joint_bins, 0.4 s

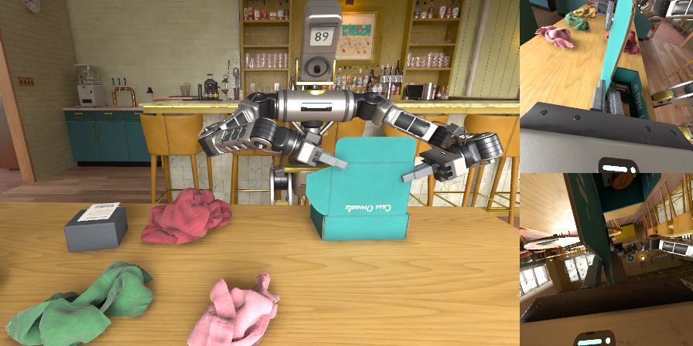R joints 65 32 -57 81 121 -63 121, 512 -10 224, -3 93 -37, -100 -3 2, 18. L joints 55 49 -49 79 130 -74 106, 505 166 185, 1 -93 -38, -100 -2 1, 5. Torso joints 328. Base. Camera 1204 -211 402, -96 0 -28, 0 100 0

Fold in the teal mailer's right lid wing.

129 140 137 123 137 112 121 42 128 128 128 128 128 128 128 0 128 128 128 128
